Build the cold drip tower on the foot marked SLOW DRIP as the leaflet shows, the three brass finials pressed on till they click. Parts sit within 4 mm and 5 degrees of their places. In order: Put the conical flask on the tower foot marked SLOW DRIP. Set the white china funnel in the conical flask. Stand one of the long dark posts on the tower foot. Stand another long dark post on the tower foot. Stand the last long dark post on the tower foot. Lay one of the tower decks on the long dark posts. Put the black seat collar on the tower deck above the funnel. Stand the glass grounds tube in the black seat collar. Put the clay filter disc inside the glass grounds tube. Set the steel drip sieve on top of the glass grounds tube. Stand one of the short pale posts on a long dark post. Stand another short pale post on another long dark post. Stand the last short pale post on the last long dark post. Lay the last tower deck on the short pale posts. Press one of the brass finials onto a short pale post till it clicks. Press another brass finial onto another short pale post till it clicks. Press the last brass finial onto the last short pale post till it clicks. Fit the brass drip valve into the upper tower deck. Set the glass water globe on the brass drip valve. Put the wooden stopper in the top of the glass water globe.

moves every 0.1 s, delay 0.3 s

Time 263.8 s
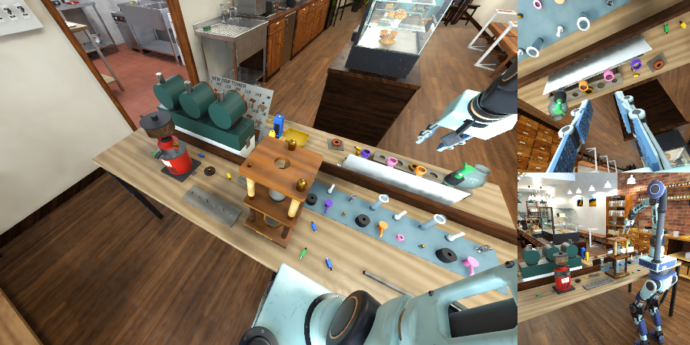C551 R634585351534585540423501563042e560499255 E530552

R500499537502506498500
R502500526502505498500
R501500521502504499500
R502502526502504499500
R502506536502506498500
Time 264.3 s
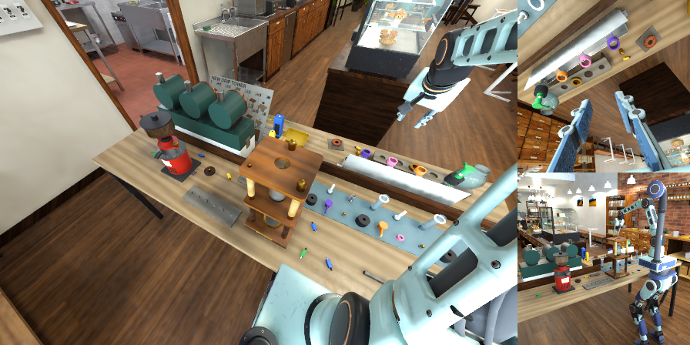C551 R632584376543582538433500575042e565505273 E530552

R502514544502507497500
R503520546502508497500
R503529543502508497500
R503537538502507497500
R502543530502506498500
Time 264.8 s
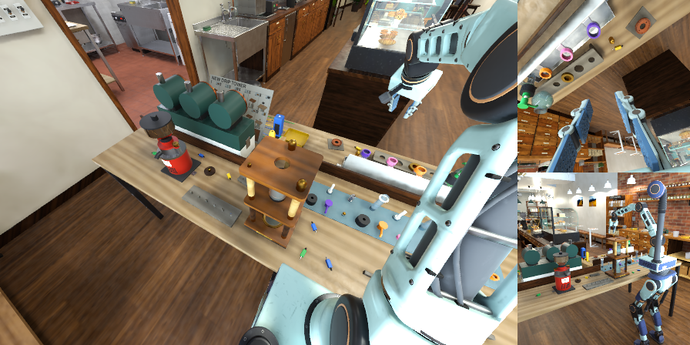C551 R633587394549580535442500581042e566514289 E530552

R501547523502505498500
R502549517502504498500
R501552513501503498500
R501553507501503499500
R500554503501502499500
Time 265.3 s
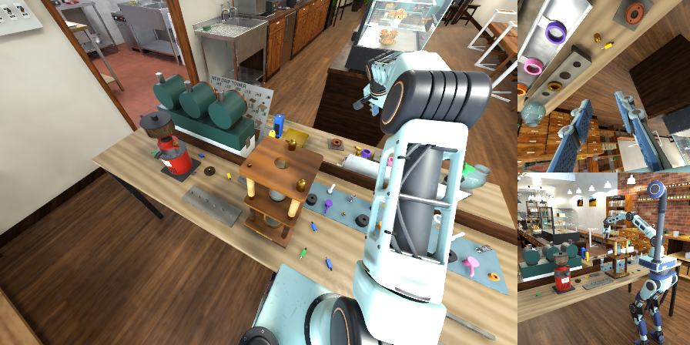C551 R634607413557577530453500588042e565535311 E530552

R500553502501502499500
R500553500
R500550500500501499500
R500546500
R500535500501501500500
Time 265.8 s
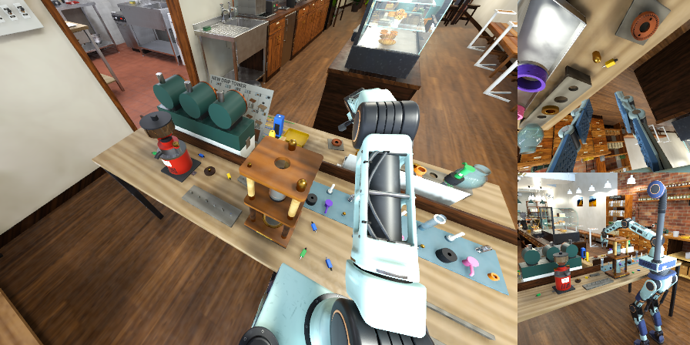C551 R635637417560575528458500591042e563552321 E530552

R500523500
R500510500
R500503500500500500500
hold
hold
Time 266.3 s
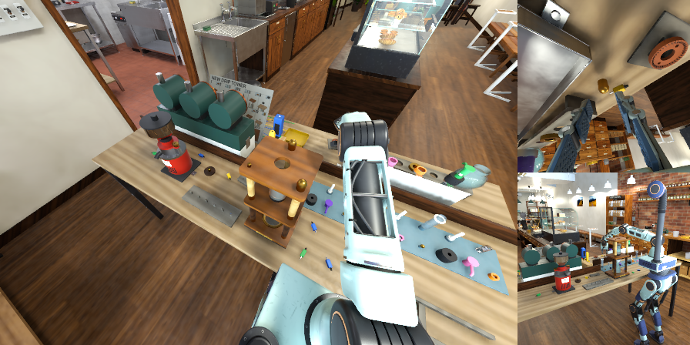C551 R635658417561574527460500592042e562566325 E530552

R504506503
R510513505
R516520507
R518522508
R514519507
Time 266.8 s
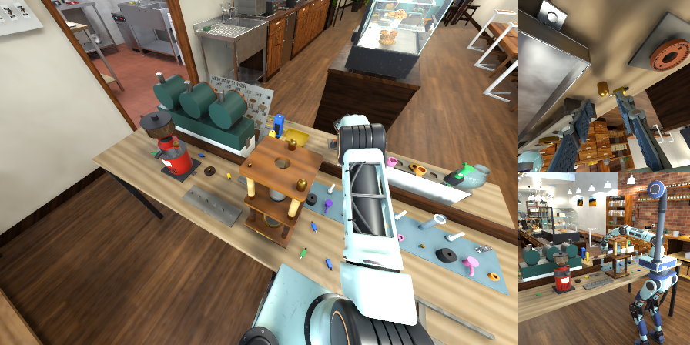C551 R636661418561574527460500592042e563568326 E530552

R511513505
R506506503
hold
hold
R499500500500500500470
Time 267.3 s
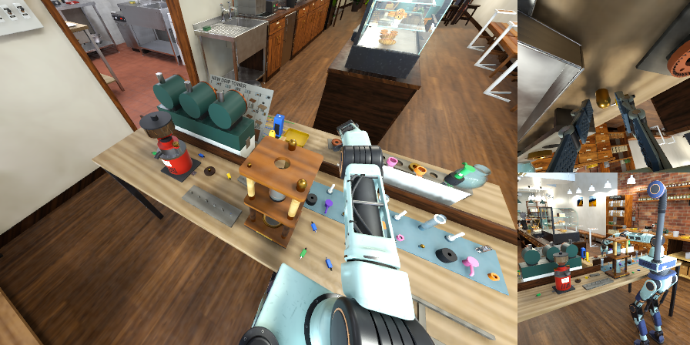C551 R643670421561575526460500592042e570584326 E530552

hold
hold
hold
hold
hold
R500499500
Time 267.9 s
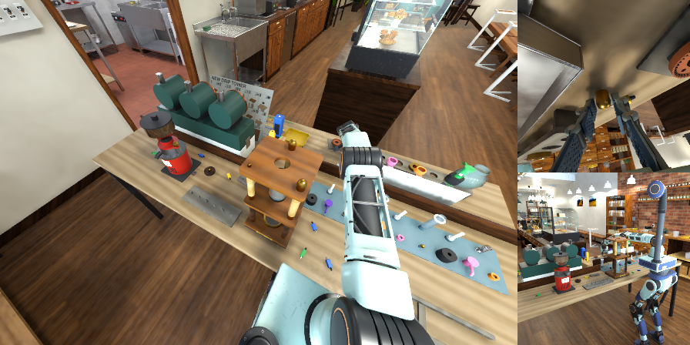C551 R643670421561574527460500592023e571585326 E530552

R500494500
R500488500
R500484500
R500486500
R500492500
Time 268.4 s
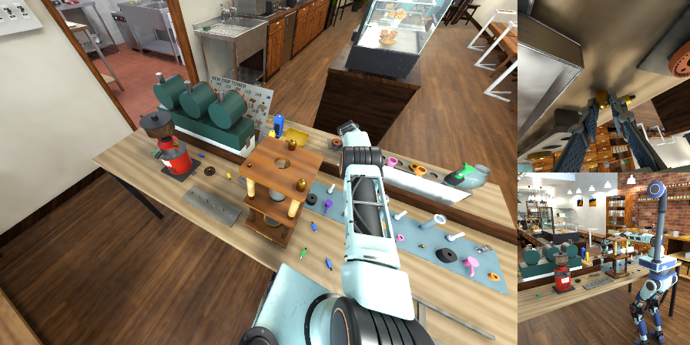C551 R643669421561575527460500592021e570584326 E530552

hold
hold
hold
hold
R494495499500498500500
R486490499500495500500
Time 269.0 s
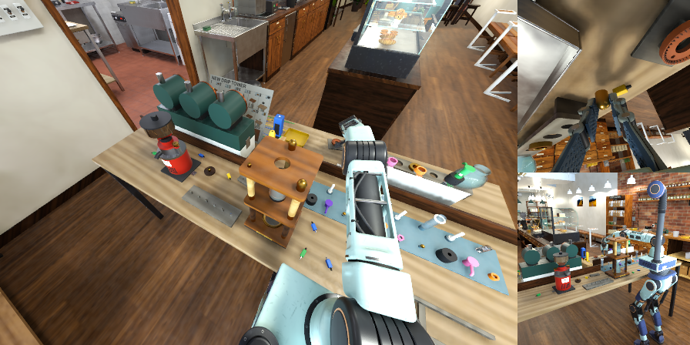C551 R643664421561575527460500592021e570580326 E530552

R475482498500490500500e486456496
R468477495500487500500e483447492
R461472493500485500500e480445488
R459471492499484500500
R459471491499483500500
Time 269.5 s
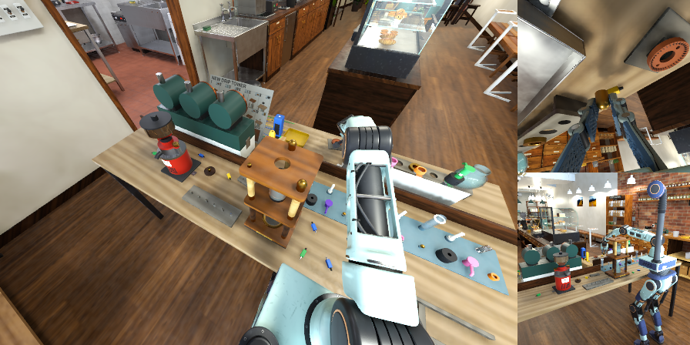C551 R635659420558574534450500587021e566569325 E530552

R460471490499483500500
R461471488499483500500
R461471487499483500500
R462471485499482500500
R463471485499482500500
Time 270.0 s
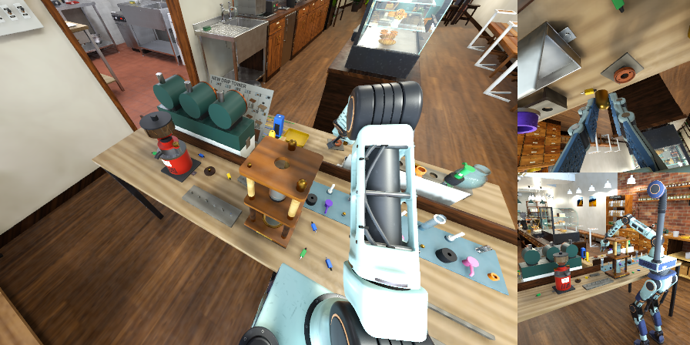C551 R613643416545574550425500567021e555541316 E530552

R463470483499483500500
R464471482499483500500
R465471481500482501500
R466471479500482501500
R466470477500482500500
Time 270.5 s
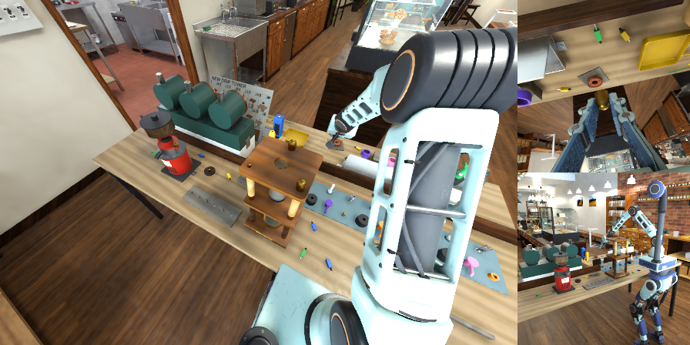C551 R592626407526574562408501539021e554520300 E530552

R466470476499483500500
R467470476499483500500e532489460
R469471475500482500500e527492462
R471473475500483501500e524495464
R474475477500485501500
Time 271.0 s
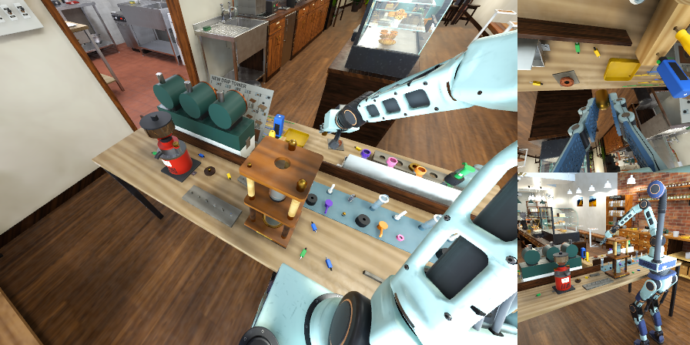C551 R573610394505574567400501507021e568508278 E530552

R481480483500488501500
R488486489499492501500
R495493496
R499497500500499501500
hold
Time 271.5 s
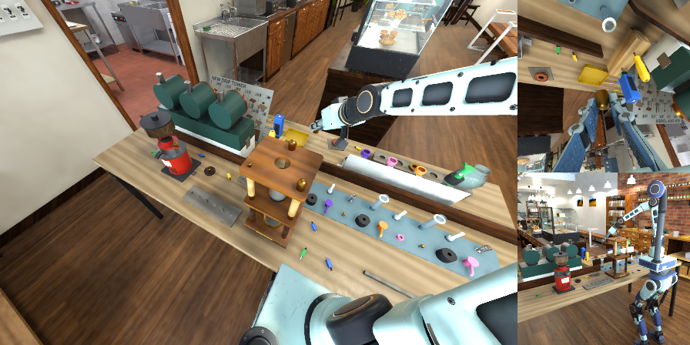C551 R559598382487574566402501480021e578505260 E530552

hold
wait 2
R501500500
hold
R501500500
hold
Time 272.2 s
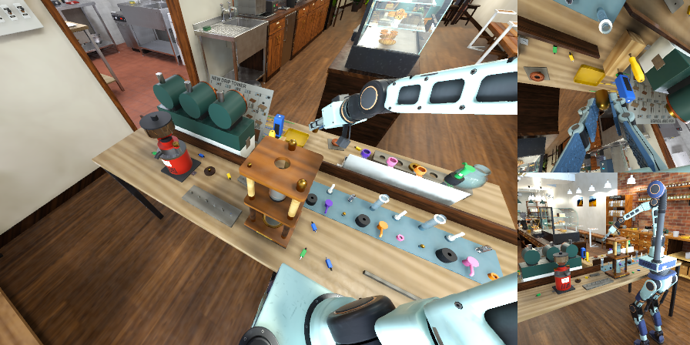C551 R558596382485574565402500478021e581505258 E530552

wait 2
B500497500
B500492500
B500487500
B501482501
B501477501
B501473501
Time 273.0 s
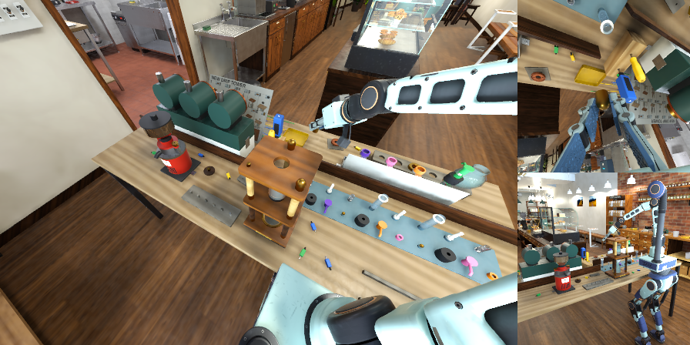C551 R558596382485574565402500478021e581505258 E530552

B500470500
R500500500 B501467500
B501465501
B501465501
B501464501
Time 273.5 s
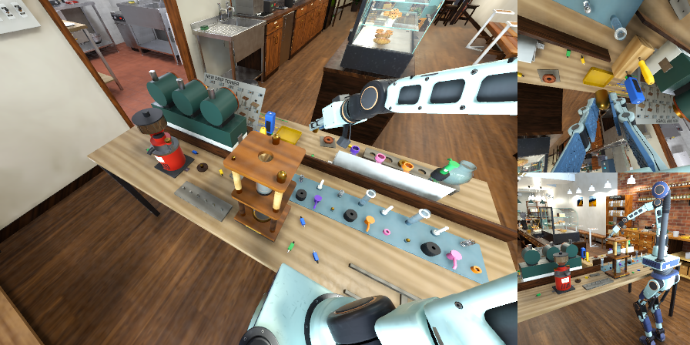C551 R558596382485574565402500478021e581505258 E530552

B501464501
B501466501
B501468501
B501471501
B500474500
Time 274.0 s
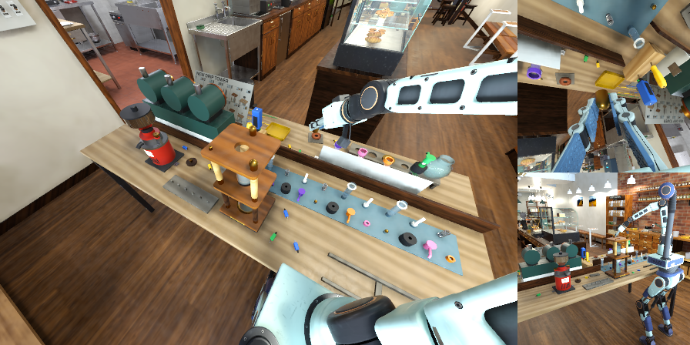C551 R558597382485574565402500478021e581505258 E530552

B500478500
B500483500
B501488501
B500493501
hold
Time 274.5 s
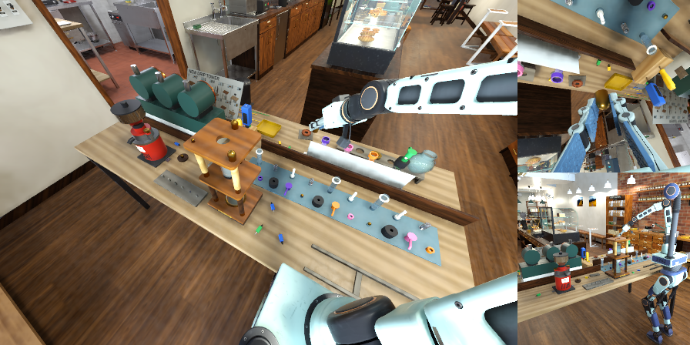C551 R558596382485574565402500478021e581505258 E530552

hold
hold
hold
hold
R494494498500497500500
